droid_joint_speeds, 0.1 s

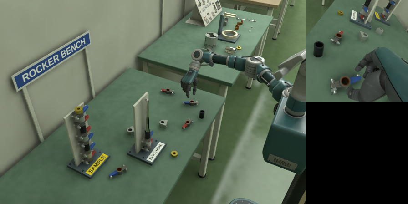R joints 82 51 -86 54 133 -86 -74, 578 -291 805, -20 17 -96, 22 97 12, 24, tips 15 20 124, 15 74 125, 7 44 74, -10 40 66, -22 39 60. Torso joints 542. Base. Camera 96 978 1825, 39 -67 -63, -87 -50 0

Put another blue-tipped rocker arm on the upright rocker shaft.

[-0.17, 0.06, 0.02, 0.16, -0.01, 0.16, -0.03, 0.75, 0.000, 0.000, 0.000, 0.000, 0.000, 0.000, 0.000, 0.000, 0.000, 0.000, 0.000, 0.000, 0.000, 0.000, 0.000, -0.001, 0.000, 0.000, 0.00]
